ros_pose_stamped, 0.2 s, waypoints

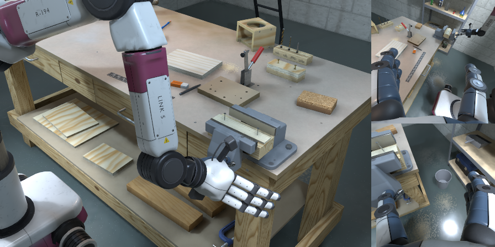R 350 -713 81, 80 -27 -53, -33 -94 -1, 126, tips 0 -88 138, 23 74 147, 0 74 146, -23 74 147. L 421 104 335, 30 -88 -38, -92 -37 13, 126, tips 0 76 145, 23 -74 147, 0 -74 147, -23 -74 147. Camera -215 -1090 688, 59 59 -56, 70 -71 -1
right_pose: {position: {x: 0.3503, y: -0.7134, z: 0.0805}, orientation: {x: 0.862, y: -0.147, z: 0.479, w: 0.078}}
right_gripper: {position: 0.1261}
right_thumb: {thumb_x: 0.0000, thumb_y: -0.0875, thumb_z: 0.1384}
right_index: {index_x: 0.0230, index_y: 0.0738, index_z: 0.1468}
right_middle: {middle_x: 0.0000, middle_y: 0.0737, middle_z: 0.1465}
right_ring: {ring_x: -0.0230, ring_y: 0.0738, ring_z: 0.1469}
left_pose: {position: {x: 0.4209, y: 0.1038, z: 0.3354}, orientation: {x: 0.708, y: -0.432, z: 0.429, w: 0.357}}
left_gripper: {position: 0.1261}
left_thumb: {thumb_x: 0.0000, thumb_y: 0.0757, thumb_z: 0.1449}
left_index: {index_x: 0.0230, index_y: -0.0741, index_z: 0.1465}
left_middle: {middle_x: 0.0000, middle_y: -0.0741, middle_z: 0.1465}
left_ring: {ring_x: -0.0230, ring_y: -0.0741, ring_z: 0.1465}

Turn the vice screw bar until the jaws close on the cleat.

right_pose: {position: {x: 0.3496, y: -0.7258, z: 0.0265}, orientation: {x: 0.861, y: -0.156, z: 0.476, w: 0.086}}
right_thumb: {thumb_x: 0.0000, thumb_y: -0.0745, thumb_z: 0.1454}
right_index: {index_x: 0.0230, index_y: 0.0731, index_z: 0.1465}
right_middle: {middle_x: 0.0000, middle_y: 0.0745, middle_z: 0.1466}
right_ring: {ring_x: -0.0230, ring_y: 0.0737, ring_z: 0.1469}
left_pose: {position: {x: 0.4214, y: 0.1021, z: 0.3353}, orientation: {x: 0.708, y: -0.433, z: 0.429, w: 0.357}}
